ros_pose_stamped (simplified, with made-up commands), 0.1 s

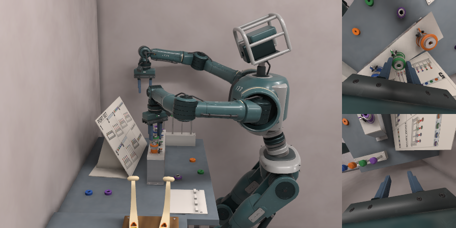R 607 -243 1048, -2 0 -100, 99 14 -1, 45. L 483 113 925, 0 -1 -100, 69 72 -1, 35. Base. Camera 189 1678 1525, 14 -95 -29, -99 -15 2
right_pose: {position: {x: 0.6073, y: -0.2432, z: 1.0483}, orientation: {x: -0.656, y: -0.754, z: 0.003, w: 0.007}}
right_gripper: {position: 0.0449}
left_pose: {position: {x: 0.4833, y: 0.1126, z: 0.9249}, orientation: {x: -0.374, y: -0.927, z: 0.005, w: 0.000}}
left_gripper: {position: 0.0348}
base: {forward: 0.0000, left: 0.0000, turn_left: 0.000}

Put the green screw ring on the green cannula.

right_pose: {position: {x: 0.6073, y: -0.2431, z: 1.0483}, orientation: {x: -0.657, y: -0.754, z: 0.004, w: 0.006}}
left_pose: {position: {x: 0.4834, y: 0.1126, z: 0.9249}, orientation: {x: -0.374, y: -0.927, z: 0.005, w: 0.000}}
left_gripper: {position: 0.0498}
base: {forward: 0.0001, left: 0.0000, turn_left: 0.000}
